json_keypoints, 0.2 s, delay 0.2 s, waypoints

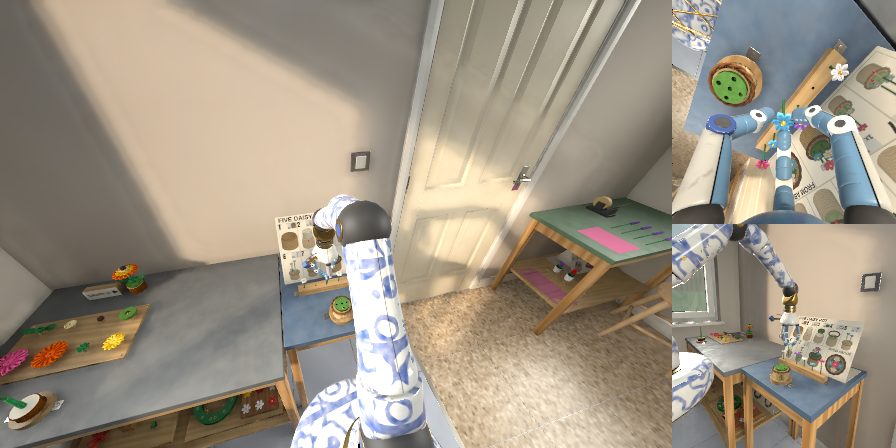R 572 -75 153, 1 0 -100, 100 -8 1, 24, tips 0 -21 146, 17 10 146, -17 10 146. Base. Camera 20 117 811, 74 -32 -59, -39 -92 0
{"arm": {"points": [570.6, -75.4, 273.3, 550.2, -73.6, 153.0, 593.8, -77.3, 153.5], "thumb": [0.0, -20.9, 146.1], "index": [16.8, 9.6, 146.2], "middle": [-16.9, 9.6, 146.3]}, "base": [0.0, 0.0, 0.000]}

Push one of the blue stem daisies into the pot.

{"arm": {"points": [496.8, -115.7, 280.0, 482.4, -114.0, 160.0, 511.1, -117.0, 160.0], "thumb": [0.0, -9.8, 141.1], "index": [4.8, 1.6, 140.2], "middle": [-3.7, 2.6, 139.3]}, "base": [0.3, 0.0, 0.000]}
